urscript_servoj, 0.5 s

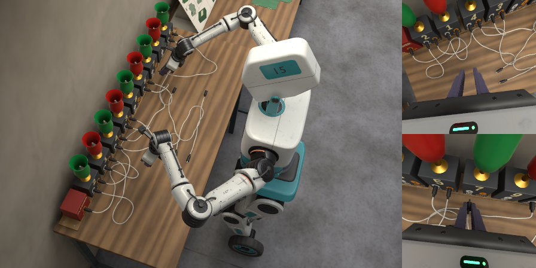R joints 103 46 -116 92 76 -55 53, 619 -278 70, 46 -1 -89, -2 -100 1, 13. L joints 120 56 -111 111 97 -76 39, 486 249 178, 27 -6 -96, -24 -97 0, 27. Torso joints 357. Base. Camera 103 968 1804, 12 -48 -87, -96 -29 3
servoj([1.7980, 0.8113, -2.0289, 1.6052, 1.3224, -0.9549, 0.9297]) # right
rq_move(230) # right
servoj([2.1007, 0.9829, -1.9426, 1.9434, 1.6873, -1.3243, 0.6816]) # left
rq_move(202) # left
set_torso([0.357])
set_base([0.000, 0.000, 0.0000])

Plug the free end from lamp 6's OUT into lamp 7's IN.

servoj([1.7676, 0.7728, -2.0221, 1.5501, 1.3115, -0.9376, 0.9473]) # right
rq_move(255) # right
servoj([2.1004, 0.9837, -1.9423, 1.9429, 1.6881, -1.3238, 0.6803]) # left
